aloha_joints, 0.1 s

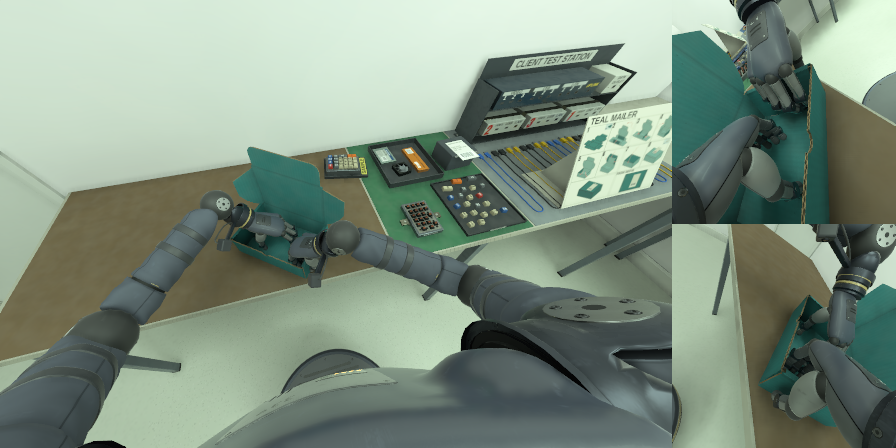R joints 25 27 -54 115 31 -69 10, 417 -8 830, 0 0 -100, 62 79 0, 25, tips 15 28 123, 21 66 124, 4 69 124, -12 69 121, -27 68 109. L joints 42 24 -50 79 78 -74 -62, 513 62 819, 1 -1 -100, 11 99 -1, 69, tips 16 -6 125, 21 -89 125, 4 -91 126, -13 -89 121, -28 -91 109. Torso joints 724. Base. Head -15 54. Camera 117 -19 1427, 57 -15 -81, -26 -97 0
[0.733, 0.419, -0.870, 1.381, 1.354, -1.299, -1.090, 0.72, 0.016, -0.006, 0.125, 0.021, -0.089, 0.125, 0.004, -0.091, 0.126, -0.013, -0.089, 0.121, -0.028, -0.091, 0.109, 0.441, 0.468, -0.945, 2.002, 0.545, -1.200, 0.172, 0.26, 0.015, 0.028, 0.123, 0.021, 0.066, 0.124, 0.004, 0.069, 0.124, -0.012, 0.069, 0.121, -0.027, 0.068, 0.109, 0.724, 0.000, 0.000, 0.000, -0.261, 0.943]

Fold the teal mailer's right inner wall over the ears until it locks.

[0.724, 0.411, -0.876, 1.343, 1.353, -1.293, -1.116, 0.54, 0.017, -0.013, 0.125, 0.021, -0.089, 0.125, 0.004, -0.081, 0.126, -0.013, -0.090, 0.121, -0.028, -0.091, 0.109, 0.434, 0.480, -0.943, 2.002, 0.553, -1.191, 0.165, 0.09, 0.015, 0.040, 0.120, 0.020, 0.056, 0.122, 0.004, 0.066, 0.124, -0.012, 0.067, 0.121, -0.027, 0.066, 0.109, 0.723, 0.000, 0.000, 0.000, -0.260, 0.943]
